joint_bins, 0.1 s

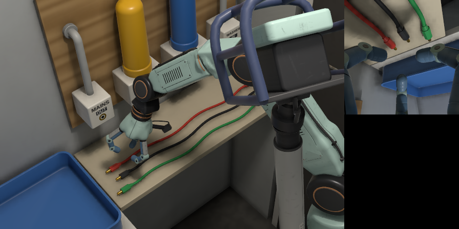R joints -22 24 97 23 37 -117, 482 278 94, 11 36 -92, -52 81 26, 45, tips 0 -31 132, 26 15 132, -26 15 132. Torso joints 190. Camera -422 738 1276, 57 -40 -72, -62 -78 -6

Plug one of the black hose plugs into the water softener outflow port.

128 128 127 128 128 128 82 128 128 128 128 128 128 128 128 128 121
